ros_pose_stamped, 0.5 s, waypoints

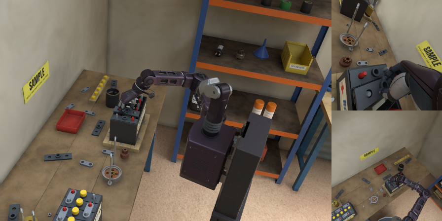R 506 -213 976, 7 -12 -99, 65 76 -4, 17, tips 12 24 104, 19 53 105, 5 55 105, -8 36 47, -19 36 43. Base. Camera -93 1016 2011, 25 -76 -59, -91 -40 13
pose: {position: {x: 0.5064, y: -0.2134, z: 0.9761}, orientation: {x: 0.347, y: 0.935, z: -0.043, w: 0.054}}
gripper: {position: 0.0171}
thumb: {thumb_x: 0.0121, thumb_y: 0.0243, thumb_z: 0.1038}
index: {index_x: 0.0194, index_y: 0.0532, index_z: 0.1050}
middle: {middle_x: 0.0047, middle_y: 0.0548, middle_z: 0.1047}
ring: {ring_x: -0.0082, ring_y: 0.0362, ring_z: 0.0467}
little: {little_x: -0.0187, little_y: 0.0356, little_z: 0.0426}
base: {forward: 0.0000, left: 0.0000, turn_left: 0.000}

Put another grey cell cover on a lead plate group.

pose: {position: {x: 0.5038, y: -0.2124, z: 0.9621}, orientation: {x: 0.345, y: 0.935, z: -0.058, w: 0.063}}
gripper: {position: 0.0029}
thumb: {thumb_x: 0.0135, thumb_y: 0.0407, thumb_z: 0.0987}
index: {index_x: 0.0184, index_y: 0.0447, index_z: 0.1023}
middle: {middle_x: 0.0044, middle_y: 0.0472, middle_z: 0.1017}
ring: {ring_x: -0.0083, ring_y: 0.0364, ring_z: 0.0467}
little: {little_x: -0.0184, little_y: 0.0356, little_z: 0.0426}
